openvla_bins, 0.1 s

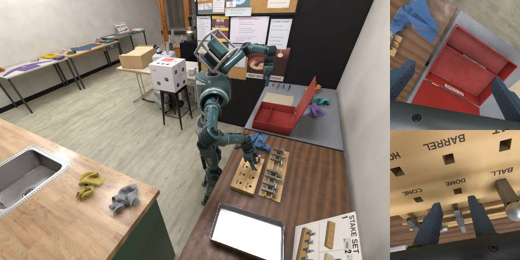R 378 224 1189, 42 82 39, 46 -56 69, 38. L 511 -354 1355, 7 79 61, 14 -61 78, 110. Base. Camera 1005, -7 -79 -61

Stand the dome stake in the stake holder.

131 132 122 133 122 135 87 128 128 128 128 128 128 255 128 128 128
